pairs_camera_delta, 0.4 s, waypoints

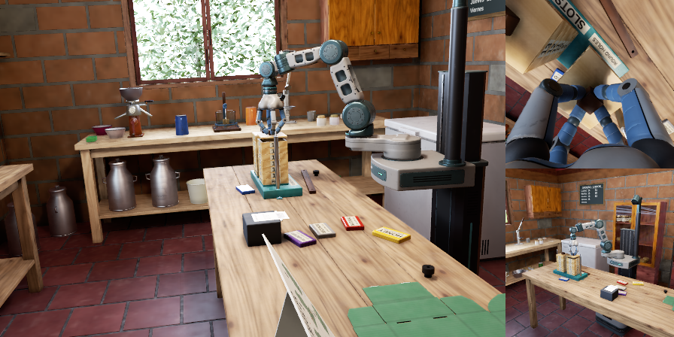R 82 -166 2004, 5 97 23, 14 22 -97, 24, tips 0 -22 156, 23 0 156, 0 22 156, -21 0 156. Base. Camera 567, -5 -97 -22

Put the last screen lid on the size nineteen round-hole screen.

position x=-1 y=+6 z=+0 rotation rx=+0.0 ry=+0.1 rz=+0.0 grip=-15 thumb thumb_x=+0 thumb_y=+19 thumb_z=-10 index index_x=-31 index_y=+2 index_z=-19 middle middle_x=+0 middle_y=-32 middle_z=-20 ring ring_x=+32 ring_y=+2 ring_z=-21 | base forward=+0 left=+0 turn_left=+0.0
